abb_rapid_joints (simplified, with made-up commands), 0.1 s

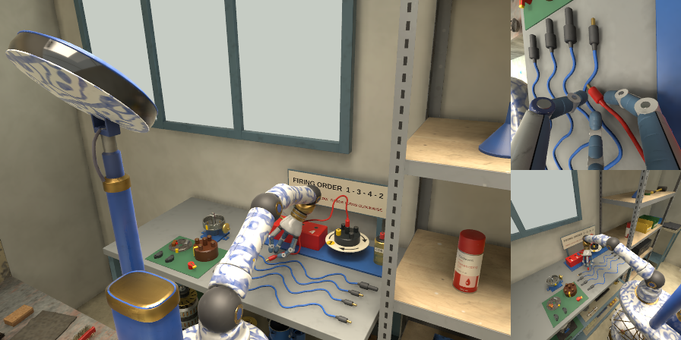R joints -9 60 -13 52 33 98 35, 567 133 36, -46 36 -81, 63 -51 -58, 26, tips 0 -21 147, 18 11 147, -19 10 146. Torso joints 479. Base. Camera -582 -553 879, 78 52 -36, 53 -84 -5
MoveAbsJ [-9.4,60.4,-13.0,51.9,32.8,98.2,35.0], v10, fine, tool0;
g_MoveTo 26.3;
Set_thumb [0.0,-21.0,146.6];
Set_index [18.2,10.7,146.8];
Set_middle [-18.6,10.4,146.4];
Set_torso [479.1];
Set_base [0.0,0.0,0.0];

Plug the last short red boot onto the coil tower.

MoveAbsJ [-10.2,59.3,-13.3,54.3,32.4,96.1,34.6], v100, fine, tool0;
g_MoveTo 26.2;
Set_thumb [0.0,-20.8,146.7];
Set_index [18.5,10.8,146.9];
Set_middle [-18.6,10.2,146.8];
Set_base [0.0,0.2,0.0];
